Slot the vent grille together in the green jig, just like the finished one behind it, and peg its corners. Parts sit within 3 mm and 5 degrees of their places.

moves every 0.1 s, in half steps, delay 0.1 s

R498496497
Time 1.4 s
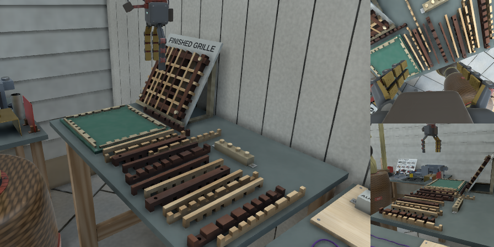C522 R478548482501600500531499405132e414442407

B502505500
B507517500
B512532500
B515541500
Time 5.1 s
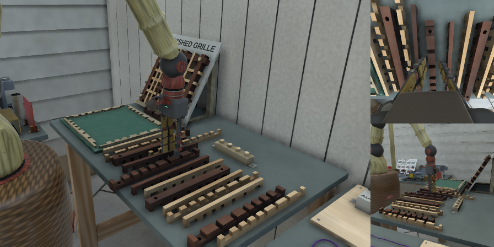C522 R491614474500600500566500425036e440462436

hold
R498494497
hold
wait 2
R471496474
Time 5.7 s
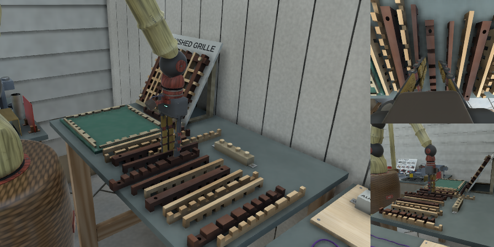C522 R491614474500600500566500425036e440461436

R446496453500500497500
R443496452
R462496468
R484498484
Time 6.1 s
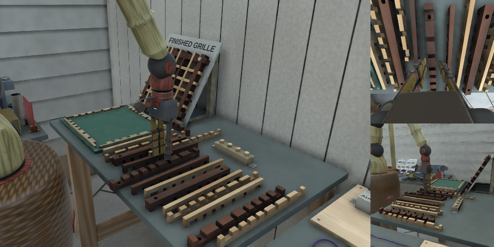C522 R481614466502600500566499425036e434457431

R496500495
hold
hold
hold
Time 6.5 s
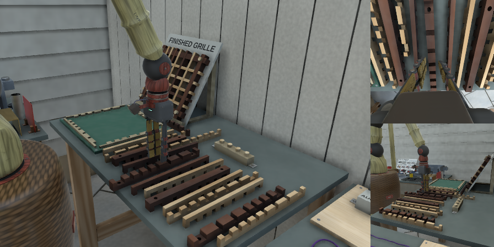C522 R480614466501600500566499425036e434457431

R498494497500498500500
R499512498
R499544498
R498554497
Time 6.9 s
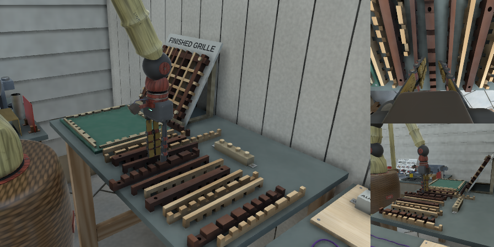C522 R480616465501600500567499426036e437460433

R499534498
R499510498
hold
hold
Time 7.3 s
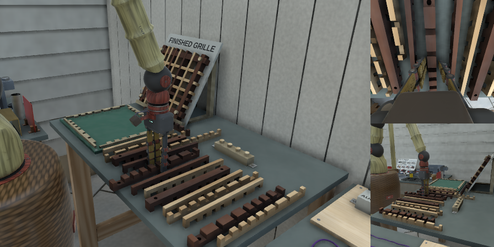C522 R480624466501600499567499426036e439463435

hold
R499498498500500500464
hold
hold
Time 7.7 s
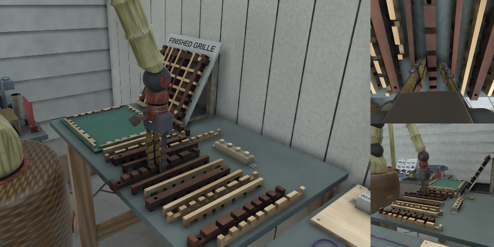C522 R480624466501600500567499426036e439463435

hold
hold
hold
hold
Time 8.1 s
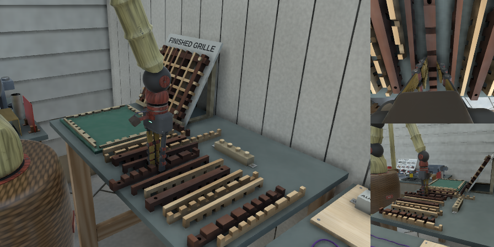C522 R480624466501600500567499426024e439463435

hold
hold
hold
hold
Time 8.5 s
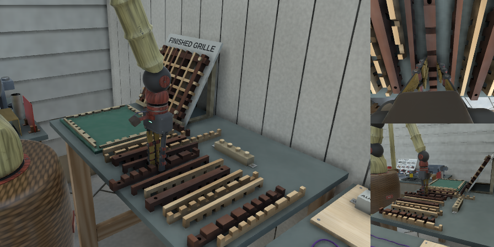C522 R480624466501600499567499426023e439463435

hold
R499478498
R498458501
R492438523500502500500
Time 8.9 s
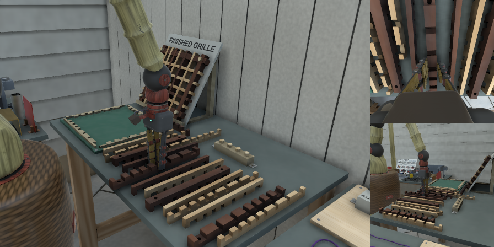C522 R480618466501600500567499426023e437460434

R483432549500506500500
R477444574501518502500
R474468583501530502500
R474486583501538502500
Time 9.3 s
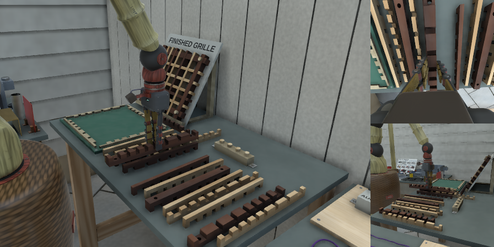C522 R476609480501600499557499418023e430456437

R476492579503538500500
R475494575506538501500
R475496572504538502500
R477494574503538500500
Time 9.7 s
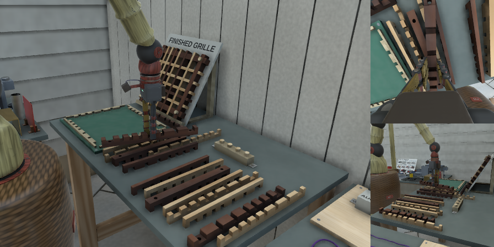C522 R471608497501600500531500405023e428459445

R476496576503538500500
R476498576504538499500
R475498575504538499500
R475496572504538499500
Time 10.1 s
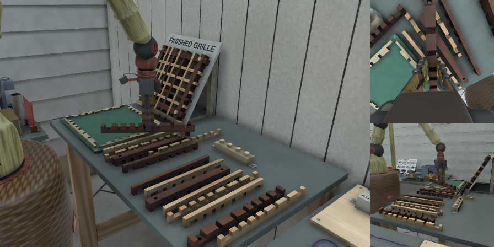C522 R466609514501600501503501400023e426462453

R477494574503538500500
R477496574503538500500
R476498576502538499500
R476496576503538498500
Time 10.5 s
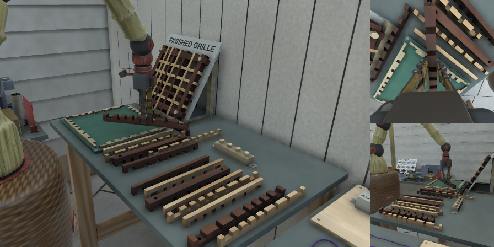C522 R461608531502600502474502403023e423467462

R477494574503538498500
R475496572504538499500
R475496575504538499500
R477498574502538499500
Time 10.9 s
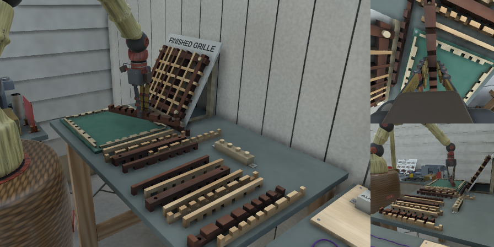C522 R455608550504600502445504417023e420473471

R477498574502538499500
R476502579503538498500
R474508580503534498500
R476518569502522499500
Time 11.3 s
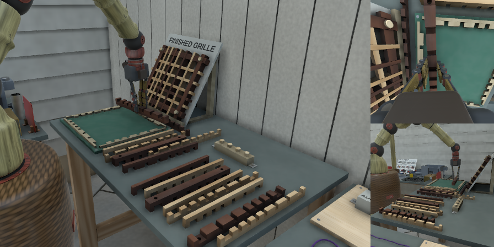C522 R451610565506600502426505432023e418482481

R481526553503512500500
R490528527
R496522505
R499510496
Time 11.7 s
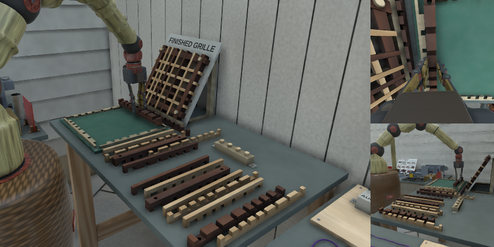C522 R448616573506600502423506437023e417490486

hold
hold
hold
R504496499
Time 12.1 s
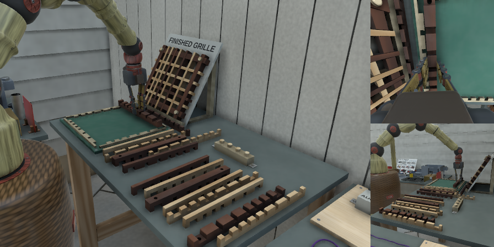C522 R448617573506600502423506436023e417490487

R507494500
R506498498
R500504497
R498504497
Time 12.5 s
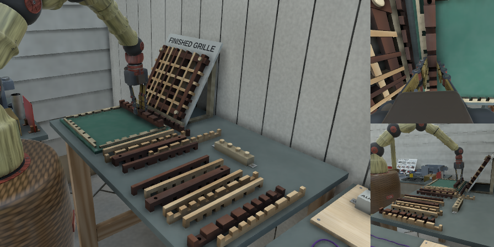C522 R450618573506600502423506436023e418491487

R496502498502498499500
R496500498
R494502499
R494502499501500502500
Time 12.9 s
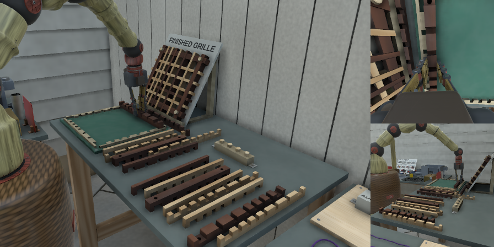C522 R449619573507600503423507436023e418492487

R495502496
R499500496501500504500
R500500497496500505500
R500502497495500506500
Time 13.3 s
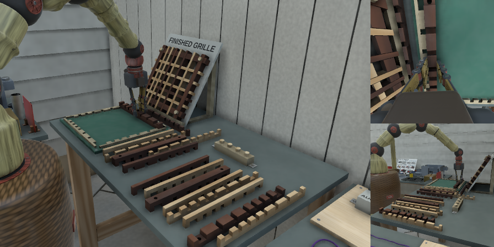C522 R449620574504600502423504436023e419493488

R500502497496500505510
R500498497498500504507
hold
hold
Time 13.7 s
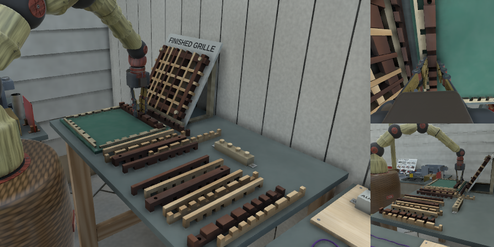C522 R449620574500600499423500436025e420495489

hold
hold
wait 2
R499480498
R503460493500498500494
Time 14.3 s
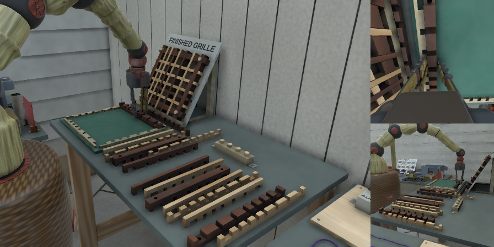C522 R449620574500600500423500436030e420495489

R519442479502484499500
R541440458500468500500
R563452440500454500500
R575472429498446501500
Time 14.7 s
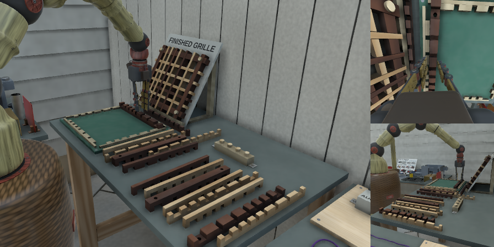C522 R458609566501600500438501421030e423485482

R579486426498442501500
R581490427499440498500
R579496426499440498500
R578496424499440498500
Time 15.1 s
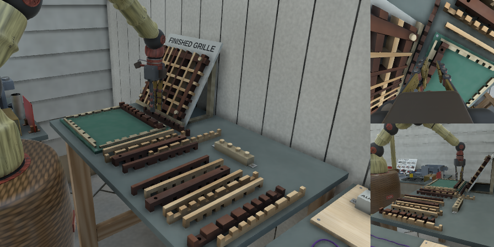C522 R473607553500600500472500404024e432480473

R578496424499440498500
R579494426499440498500
R579498426500440500500
R579500426500442500500
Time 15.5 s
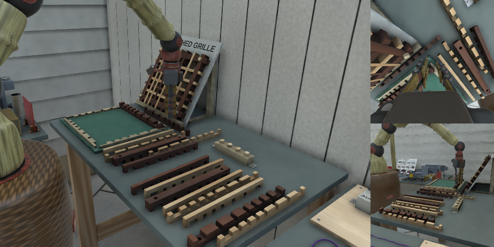C522 R491607537501600500517500401024e440478465

R577506425499442498500
R573512430499444498500
R560520442499456498500
R544528458499470498500
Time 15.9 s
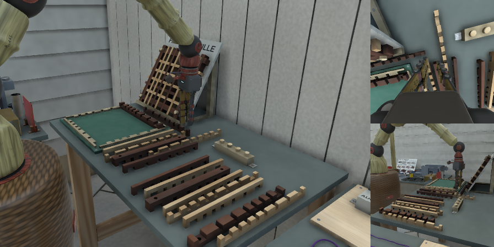C522 R507610522500600500555500417024e449480459

R522528476499484498500
R506522491
R500508497
hold
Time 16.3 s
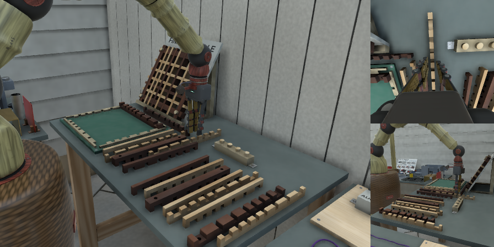C522 R512616518500600499563499423024e452483459

hold
R498496497
hold
R498510497
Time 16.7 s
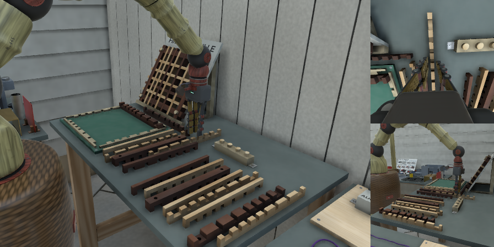C522 R512616518501600499563499423024e452483459

R498532497
R499538496
R500526497
hold
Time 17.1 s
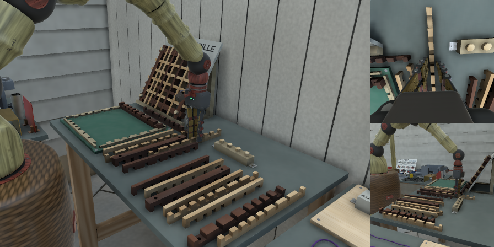C522 R512623518501600499563499423024e454487461

R498500497
R498496497
R498498497500500500476
hold
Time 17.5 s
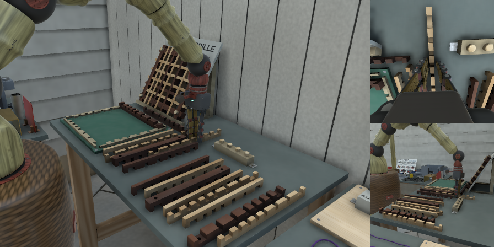C522 R512623518501600499563499423024e454487461

hold
hold
hold
hold
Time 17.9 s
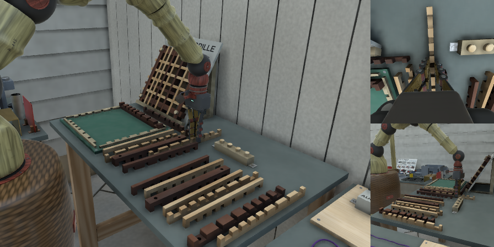C522 R512623518501600499563499423012e454487461

hold
hold
hold
hold
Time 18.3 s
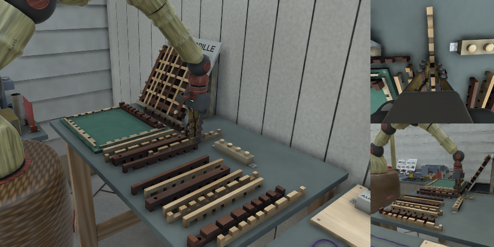C522 R512624518501600499563499423011e454487461

R499476498
R495456494
R486436473502496499500
R469432453500488500500
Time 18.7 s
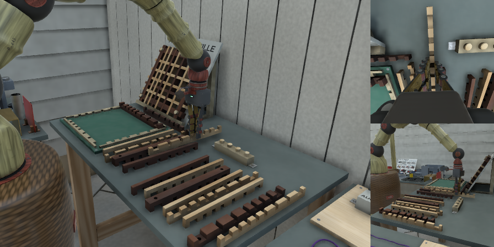C522 R511616516501600499564499423011e451481458

R438444456499466498500
R409466477496442498500
R397486510495428496500
R400492542496424498500
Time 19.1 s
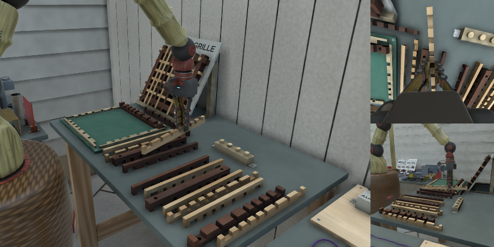C522 R494608511504600499588496452011e439469453

R403498560496424498500
R410498567499424498500
R413496570500424497500
R416494575503424498500
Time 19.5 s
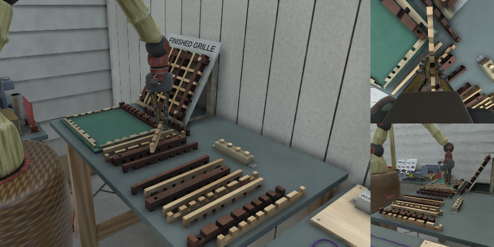C522 R472609528507600500599493514011e428468460

R417494577503424498500
R421496579503428498500
R422496581503442498500
R424496582503458500500
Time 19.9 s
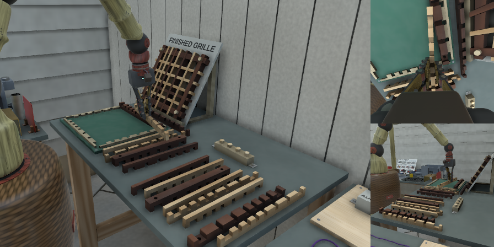C522 R457608543508600504583491555011e420470467

R424498582503478500500
R426498583503492500500
R426502583
R431506579
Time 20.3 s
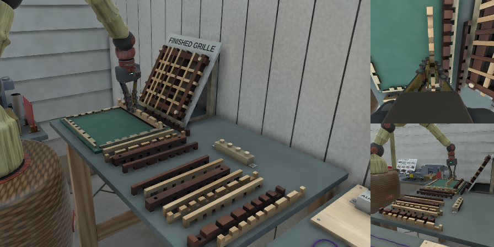C522 R441609561508600506576490564011e412476477

R444516565
R458526548
R479528522
R494522505
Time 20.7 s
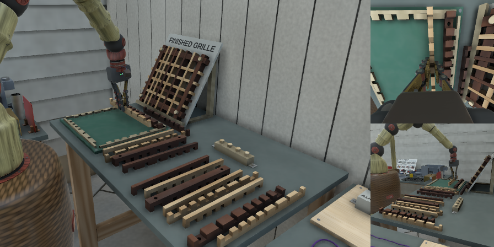C522 R432615573508600506577490564011e408484485

R501510494
hold
hold
hold
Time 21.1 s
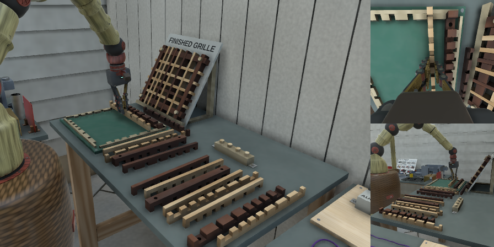C522 R432616573507600507577490564011e408485485

R499498498
R499502498
R498504497503500500500
R496504495
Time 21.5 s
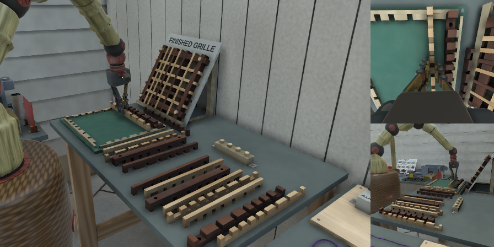C522 R432618573507599507577490563011e408486485

R495500494501502502500
R498502494500504500500
R503502493
R500504493500500500500
